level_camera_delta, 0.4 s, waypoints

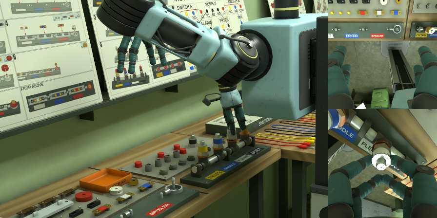R 216 490 1754, 19 98 1, -7 0 100, 23, tips 18 -21 131, 19 18 131, -19 5 128, -19 -6 128. L -66 208 1403, 0 100 0, 60 0 80, 112, tips 19 66 131, 19 -66 131, -19 -66 131, -19 66 131. Base. Camera 597, -1 23 97, 100 5 0

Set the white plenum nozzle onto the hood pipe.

R495500486500605500485t501512497i500484494m500492496r500507497 L500500500 B500500500
